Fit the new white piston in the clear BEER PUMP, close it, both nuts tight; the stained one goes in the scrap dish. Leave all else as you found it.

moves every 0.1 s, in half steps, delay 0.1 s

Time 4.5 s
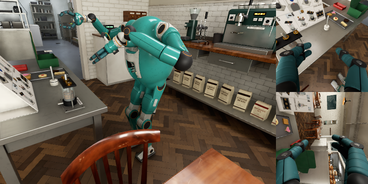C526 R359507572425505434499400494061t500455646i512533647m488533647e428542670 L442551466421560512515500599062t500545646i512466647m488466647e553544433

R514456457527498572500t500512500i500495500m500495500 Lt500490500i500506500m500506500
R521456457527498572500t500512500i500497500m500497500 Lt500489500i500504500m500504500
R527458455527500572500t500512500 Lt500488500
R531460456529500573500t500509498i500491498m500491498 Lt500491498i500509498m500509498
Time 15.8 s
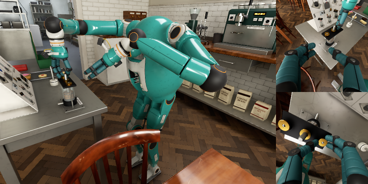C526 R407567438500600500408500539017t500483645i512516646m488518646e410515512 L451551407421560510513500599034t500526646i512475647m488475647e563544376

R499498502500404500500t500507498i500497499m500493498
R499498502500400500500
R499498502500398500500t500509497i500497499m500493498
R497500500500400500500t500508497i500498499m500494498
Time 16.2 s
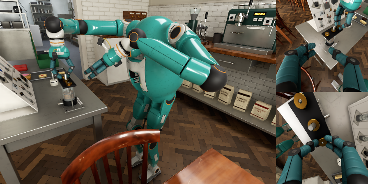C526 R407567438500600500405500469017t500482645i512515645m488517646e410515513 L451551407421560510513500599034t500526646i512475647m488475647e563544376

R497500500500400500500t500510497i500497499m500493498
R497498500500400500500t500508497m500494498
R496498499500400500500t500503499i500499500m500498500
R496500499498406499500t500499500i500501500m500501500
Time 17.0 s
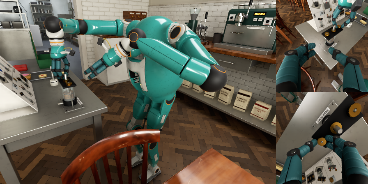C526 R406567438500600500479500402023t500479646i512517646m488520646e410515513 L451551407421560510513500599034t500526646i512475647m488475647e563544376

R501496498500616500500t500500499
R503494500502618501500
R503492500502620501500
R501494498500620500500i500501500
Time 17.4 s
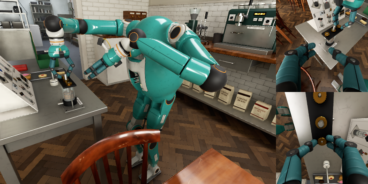C526 R407566438500600500413500451024t500479645i512519646m488520646e410514513 L451551407421560510513500599034t500526646i512475647m488475647e563544376

R500496497500620500500t500499500i500502500m500501500
R498496499500620500500t500499501i500502501
R500496500499620502500i500502501
R498498499499620502500
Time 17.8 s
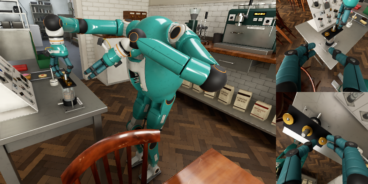C526 R407565438500600500408500539026t500478645i512520646m488521646e410513512 L451551407421560510513500599034t500526646i512475647m488475647e563544376

R498500499500618500500
R500500500500620500500e501508496
R500500500500620500500
R498502499500618500500
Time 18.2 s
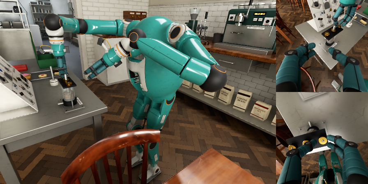C526 R407565438500600500472500596027t500478646i512521647m488521646e410514512 L451551407421560510513500599034t500526646i512475647m488475647e563544376

R497502500500620500500
R499504502500622500500
R499506502500620500500
R500508500500618500500
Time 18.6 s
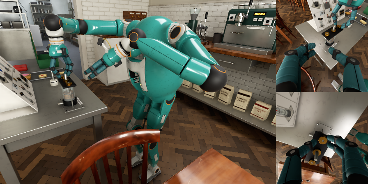C526 R406566438500600500558501582027t500478646i512521647m488521646e410515512 L451551407421560510513500599034t500526646i512475647m488475647e563544376

R500508500500620500500
R499506502501620498500t500505500i500496500m500496500
R499504502501620498500i500495500m500495500
R500500500500612500500t500505500i500495500
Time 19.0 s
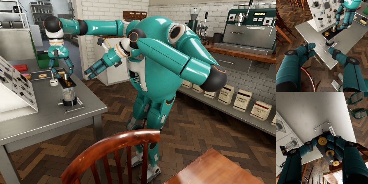C526 R406567438500600500600500506023t500480646i512520647m488520646e410516513 L451551407421560510513500599034t500526646i512475647m488475647e563544376

R500500500500572500500i500499500m500499500
R500500500500526500500t500507497i500496498m500497498
Rt500511495i500492497m500494498
Rt500507497i500495498m500497499
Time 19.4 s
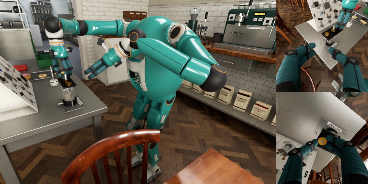C526 R406567438500600500593500464018t500482646i512518647m488516646e410516513 L451551407421560510513500599034t500526646i512475647m488475647e563544376

R503498500500490500500t500505498
R502498501500450500500t500506498i500494498
R502498501500406500500t500508497i500493498m500497499
R502498501500386500500
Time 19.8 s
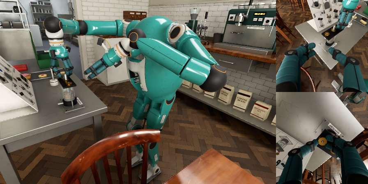C526 R406567438500600500599500489017t500483645i512517646m488515645e410516513 L451551407421560510513500599034t500526646i512475647m488475647e563544376

R502498501500380500500t500509497
R500498500500378500500t500510496i500492497m500496498
R500498500500380500500t500511496m500495498
R500498500500382500500t500511496i500491497m500494498
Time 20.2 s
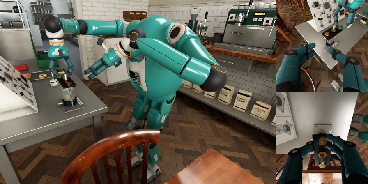C526 R406567438500600500571500570016t500483645i512517646m488515645e410515512 L451551407421560510513500599034t500526646i512475647m488475647e563544376

R499498502500382500500t500512495i500490497
R499498502500380500500
R499498502500378500500
R499498502498380499500
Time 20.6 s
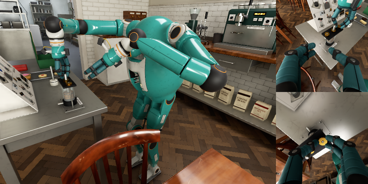C526 R407567438500600500489500599016t500484645i512517646m488515645e410515512 L451551407421560510513500599034t500526646i512475647m488475647e563544376

R499498502498380499500
R497498500500380500500
R497498500499380502500
R497498500498382499500
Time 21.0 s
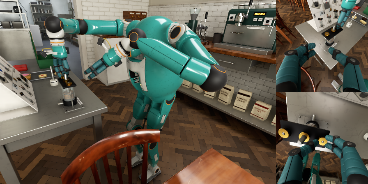C526 R407567438500600501416500554015t500484645i512517646m488515645e410515512 L451551407421560510513500599034t500526646i512475647m488475647e563544376

R497498500498380499500
R498498499500380500500
R498500499500380500500
R498498499498380499500
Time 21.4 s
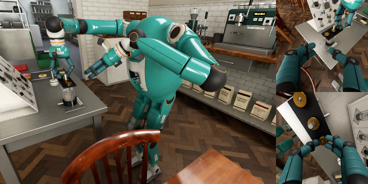C526 R407567439500600500405500468015t500483645i512517646m488514645e409514513 L451551407421560510513500599034t500526646i512475647m488475647e563544376

R498498499498380499500t500509497i500493498m500495499
R500498497500380500500t500503499i500497499m500498499
R500498497500388500500t500499500i500501500m500501500
R501500498500430500500t500498500i500502500m500503500
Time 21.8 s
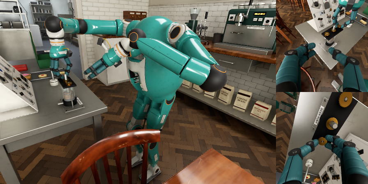C526 R406567439500600500465500406017t500482645i512517647m488514645e409514513 L451551407421560510513500599034t500526646i512475647m488475647e563544376

R501500498500482500500t500497500i500504500m500504500
R501500498500544500500
R503498500500594500500m500502500
R503496500500616500500
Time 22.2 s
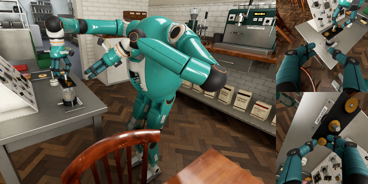C526 R407567438500600500462500408023t500479646i512520647m488518645e409514513 L451551407421560510513500599034t500526646i512475647m488475647e563544376

R500494500500620500500t500499500
R500492500500622500500m500502501
R500494500500622500500t500499500
R500494497500620500500m500502501
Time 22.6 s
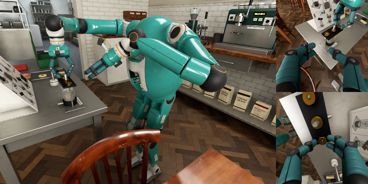C526 R407566438500600500404500473025t500478646i512521647m488519646e410513513 L451551407421560510513500599034t500526646i512475647m488475647e563544376

R500496497500618500500e500506497
R501498498500620500500m500501500
R500502500500620500500m500501500
R498498499500620500500
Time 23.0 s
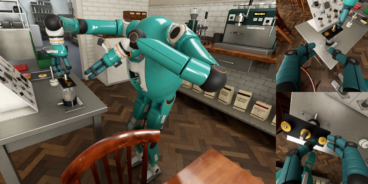C526 R407565438500600500419500558026t500478646i512521647m488521647e410514513 L451551407421560510513500599034t500526646i512475647m488475647e563544376

R498500499500620500500
R500500500502620501500
R500500500502618501500
R498502499500618500500
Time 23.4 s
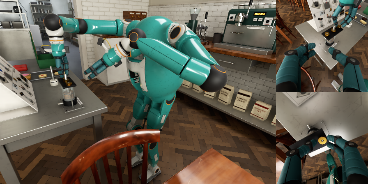C526 R407565438500600500495500600026t500478646i512521647m488521647e410514512 L451551407421560510513500599034t500526646i512475647m488475647e563544376

R497504500500620500500
R499506502500620500500
R499506502500620500500
R499508502500620500500
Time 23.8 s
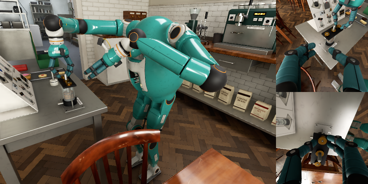C526 R406566438500600500574500567027t500478646i512521647m488521647e410514513 L451551407421560510513500599034t500526646i512475647m488475647e563544376

R499506502502620501500t500505500i500496500m500496500
R499504502502620501500i500495500m500495500
R500500500500610500500t500505500i500495500
R502500501500570500500t500503499i500498499m500498499
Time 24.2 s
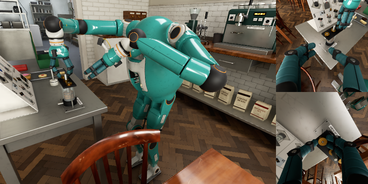C526 R406567438500600500599500484020t500482646i512518647m488518647e409515513 L451551407421560510513500599034t500526646i512475647m488475647e563544376

R502500501500526500500t500507497i500495498m500496498
Rt500512495i500492497m500492497
Rt500513495i500491497m500491497
R501500498500492500500
